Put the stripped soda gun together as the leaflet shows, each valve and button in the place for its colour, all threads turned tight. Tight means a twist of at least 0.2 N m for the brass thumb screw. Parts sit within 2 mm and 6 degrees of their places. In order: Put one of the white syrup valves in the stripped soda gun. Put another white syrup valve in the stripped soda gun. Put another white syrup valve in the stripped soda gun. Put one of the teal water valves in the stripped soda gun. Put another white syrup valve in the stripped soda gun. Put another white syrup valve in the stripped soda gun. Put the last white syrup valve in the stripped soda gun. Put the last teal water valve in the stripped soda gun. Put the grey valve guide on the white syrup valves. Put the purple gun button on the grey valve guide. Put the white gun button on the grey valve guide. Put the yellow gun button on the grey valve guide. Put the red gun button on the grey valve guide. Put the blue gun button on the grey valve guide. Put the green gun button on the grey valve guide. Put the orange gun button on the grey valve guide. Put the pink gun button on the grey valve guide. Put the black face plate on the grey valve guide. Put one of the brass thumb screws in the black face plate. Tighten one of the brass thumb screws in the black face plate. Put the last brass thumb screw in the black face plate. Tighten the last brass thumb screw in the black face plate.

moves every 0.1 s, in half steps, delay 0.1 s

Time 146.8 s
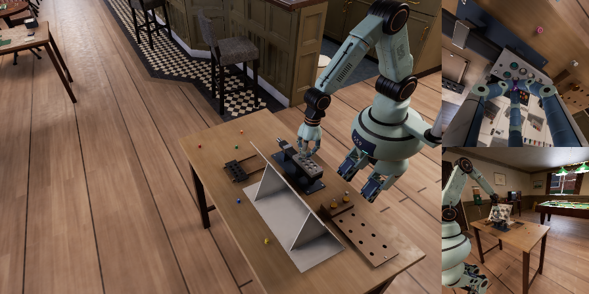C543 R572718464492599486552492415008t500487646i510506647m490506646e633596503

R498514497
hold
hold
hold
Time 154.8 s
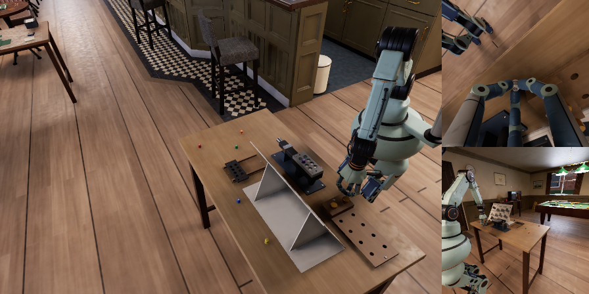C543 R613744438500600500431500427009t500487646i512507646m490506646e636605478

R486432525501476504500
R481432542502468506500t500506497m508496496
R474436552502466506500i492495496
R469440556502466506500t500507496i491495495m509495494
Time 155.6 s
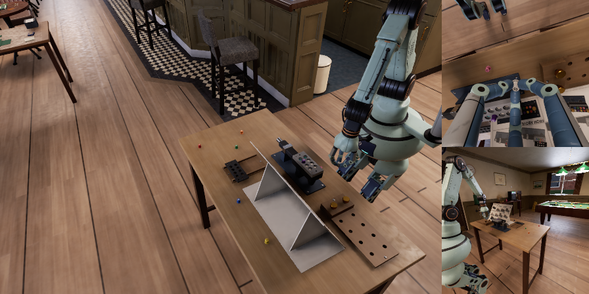C543 R601717457492600497470495405008t500488646i512506646m490506646e647590503

R430472543500464507500
R424482535499466506500i490494495m508495496
R417492529499466506500
R418500524499466506500m506498497
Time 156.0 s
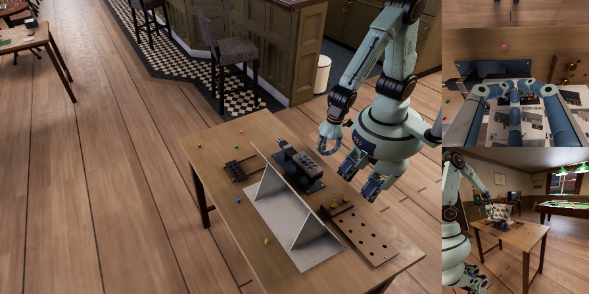C543 R586712465490599493496493400004t500490645i511506645m493503645e644590506

R429512518499468506500t500504498i492495496m505499498
R441522514498472507500t500505498i491494495m507498497
R460530507496480505500
R478532501498486504500t500504498i493495496m505498497
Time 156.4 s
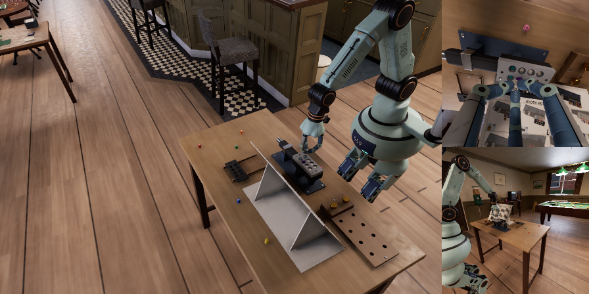C543 R571715469488599489519491402005t500489645i510506646m492504645e635594505

R490526497500492503500i494496496m503498498
R496518498t500503498i495496497
hold
R500502500i496497497
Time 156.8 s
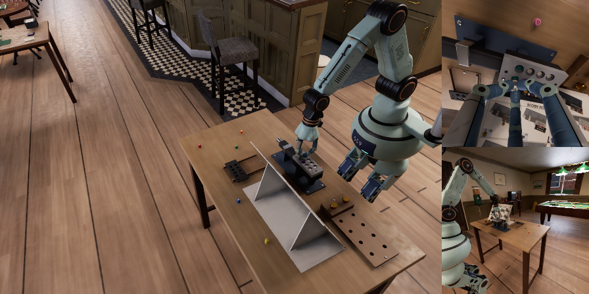C543 R569720468488598488524491403006t500488645i510505645m491505646e632596504

hold
hold
hold
R500502500
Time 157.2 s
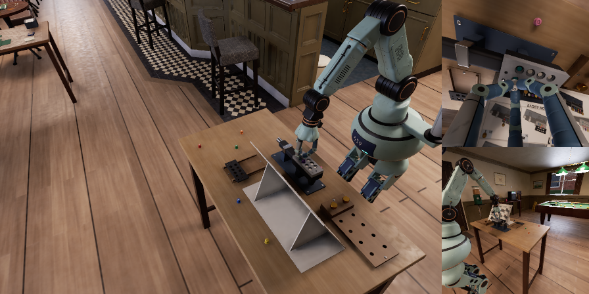C543 R569720468487598488524491403007t500488645i511504645m490506646e632596504

R503502500500498500500i494499498m505496497
R502504499
R500506500
R500506500
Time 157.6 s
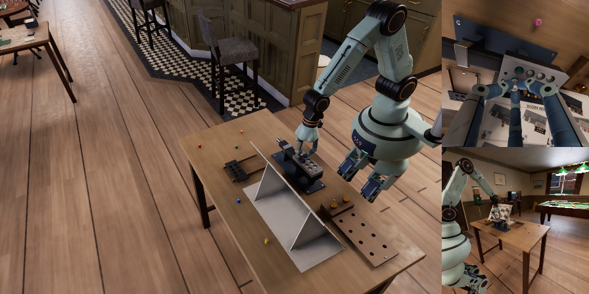C543 R569721468488598488524491403007t500488645i511505645m490506646e632596503

R500506500
R500504500
R501502502
R502502503m506494496
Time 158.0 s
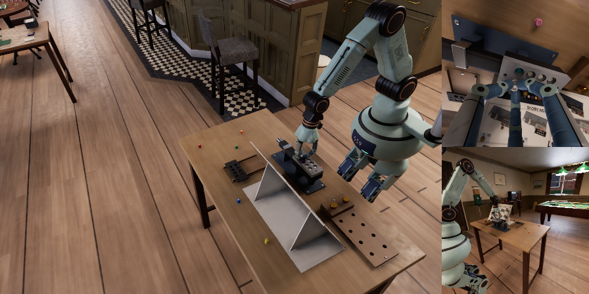C543 R569722468488598488524491403008t500487646i511505645m490506646e631596503

hold
hold
R500504500t500506498m507492496
Rt500507497i494497496m508492495
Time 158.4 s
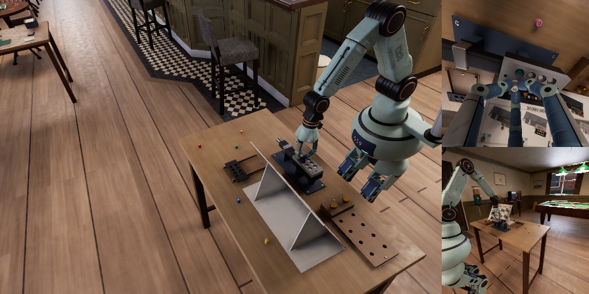C543 R570722469487598487525491403009t500487646i510506645m489507646e631596503

Rt500508496i493496496m509491494
Rt500509496
hold
hold
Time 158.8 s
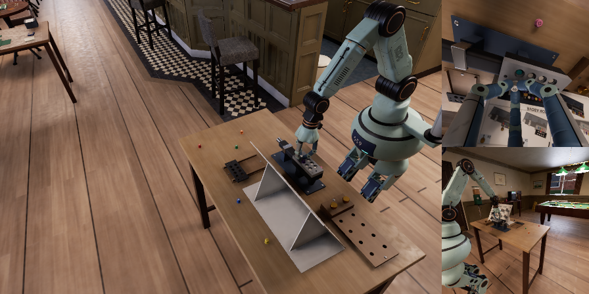C543 R570722469487598488524491403009t500487646i510506645m489506646e631597503

Rt500504498i497498498m505495497
Rt500500499i499500500m501500500
Rt500498500i502501500m498501500
Rt500497500i503502500m497502500
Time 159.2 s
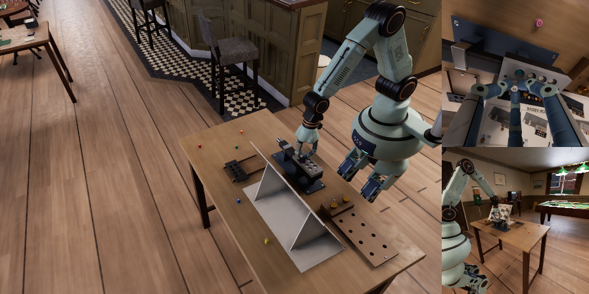C543 R570722469488598488524491403011t500485646i511507646m488507647e631597503

hold
Rm498501500
Ri502501501m498501500
Rt500499500i502501501
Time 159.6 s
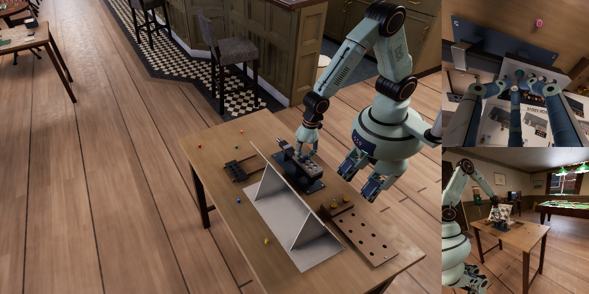C543 R570722469488598488524491403017t500483646i513508645m485509647e631597503

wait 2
Ri501500500
R500492500
R502480503
R506470505502512499500
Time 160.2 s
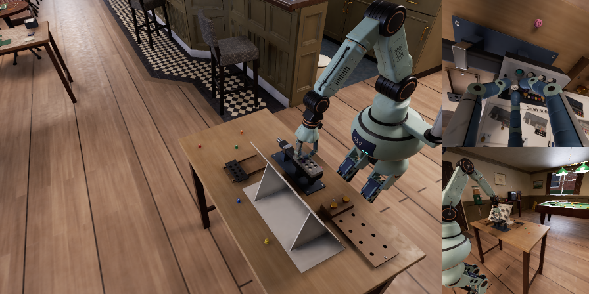C543 R570720469487598488524491403019t500482646i515509646m485509647e632596504

R512462509502534499500
R517466512500554497500
R522480516502572496500
R523492518504582495500
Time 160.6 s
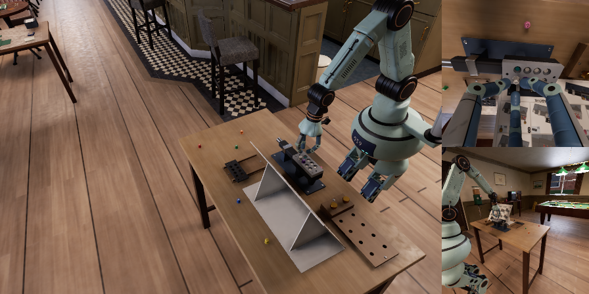C543 R573714472486599494487492401019t500482646i515509646m485509647e638592506

R524496519501586494500
R524496519498588494500
R524496519498586494500
R524496519498588494500
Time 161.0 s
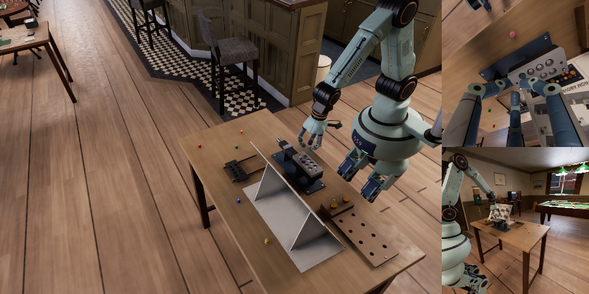C543 R579713476489599502430494429019t500482646i515509646m485509647e641591506

R524496519498586494500
R524496519498584494500
R526496521496588495500
R526496521495586496500
